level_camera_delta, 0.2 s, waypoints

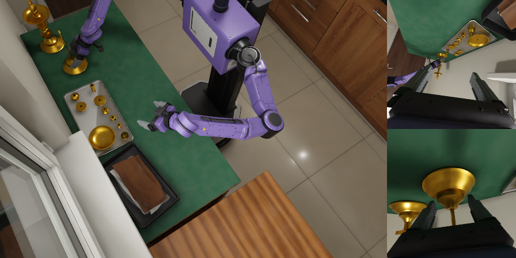R -527 1287 941, -61 76 -22, 34 0 -94, 76. L -103 1076 542, -67 58 47, -57 0 -82, 93. Base. Camera 1335, 6 91 41, 100 -7 0

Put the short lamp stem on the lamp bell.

R500500500500500499500 L499500500499501499500 B500500500
